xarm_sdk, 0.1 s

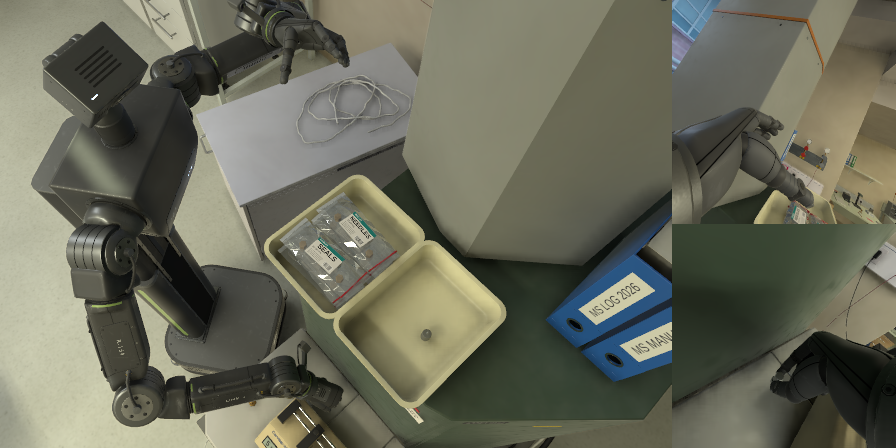R 520 -315 961, 4 18 -98, 96 -27 -1, 1, tips 13 28 104, 13 48 106, 6 37 57, -8 34 51, -18 33 46. L 424 63 1654, 30 -95 -10, -87 -23 -43, 81, tips 13 10 103, 18 -89 104, 3 -89 105, -11 -90 102, -24 -88 86. Camera 564 -501 2224, -8 45 -89, 99 17 0
right.set_servo_cartesian([519.9, -314.7, 960.7, -179.5, -10.5, 74.4])
right.set_gripper_position(14)
right.move_thumb(12.8, 28.4, 104.3)
right.move_index(13.3, 47.7, 105.6)
right.move_middle(5.6, 36.9, 57.0)
right.move_ring(-7.9, 33.6, 51.5)
right.move_little(-18.2, 33.3, 46.2)
left.set_servo_cartesian([423.6, 62.7, 1654.3, -102.8, -63.6, -151.0])
left.set_gripper_position(850)
left.move_thumb(12.6, 10.3, 103.3)
left.move_index(17.8, -89.0, 104.3)
left.move_middle(3.3, -89.5, 105.3)
left.move_ring(-10.6, -90.1, 102.1)
left.move_little(-23.7, -87.9, 85.7)

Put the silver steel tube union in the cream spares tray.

right.set_servo_cartesian([520.0, -315.3, 980.9, -179.5, -10.5, 74.5])
right.set_gripper_position(0)
right.move_thumb(13.4, 35.0, 102.6)
right.move_index(14.3, 41.2, 103.7)
right.move_middle(5.6, 36.7, 56.5)
right.move_ring(-8.0, 34.7, 50.1)
right.move_little(-18.2, 34.3, 44.8)
